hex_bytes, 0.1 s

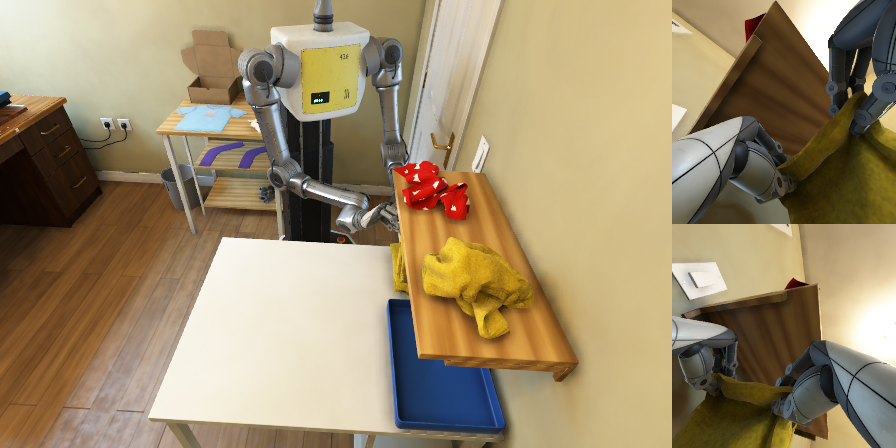R 232 682 773, 69 8 -72, 6 -100 -6, 2, tips 16 37 135, 26 55 136, 7 56 138, -11 53 132. L 349 681 774, 21 8 -98, -2 100 8, 3, tips 16 -36 135, 26 -54 136, 5 -56 137, -11 -53 132. Base. Camera 1697, 2 65 76, 100 -4 0

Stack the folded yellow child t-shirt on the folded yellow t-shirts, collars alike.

825803834800800800FFF8008008008008008008008008008008008007CC800816800800800FFF800800800800800800800800800800800800800800800
